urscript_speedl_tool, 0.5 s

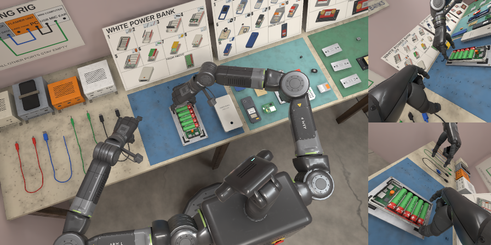R -18 1231 506, 0 100 0, -95 0 -32, 50, tips 15 2 124, 15 90 126, 6 44 66, -10 42 58, -22 41 52. L -200 1178 385, 9 97 24, -33 26 -91, 50, tips 15 -3 125, 16 -91 125, 7 -44 74, -10 -40 66, -22 -39 59. Base. Camera 1279, -1 94 33, 100 1 0

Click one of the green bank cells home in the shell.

speedl(in_tool([-0.004, 0.000, 0.001, -0.01, 0.00, 0.06]), a=5) # right
rq_move(121) # right
set_thumb([0.000, 0.000, 0.000]) # right
set_index([0.000, 0.000, 0.000]) # right
set_middle([0.000, -0.003, 0.009]) # right
set_ring([0.000, -0.003, 0.008]) # right
set_little([0.000, -0.002, 0.007]) # right
speedl(in_tool([0.000, 0.000, 0.000, 0.00, 0.00, 0.00]), a=5) # left
rq_move(122) # left
set_thumb([0.000, 0.000, 0.000]) # left
set_index([0.000, 0.000, 0.000]) # left
set_middle([0.000, 0.000, 0.000]) # left
set_ring([0.000, 0.000, 0.000]) # left
set_little([0.000, 0.000, 0.000]) # left
set_base([0.000, 0.000, 0.000])
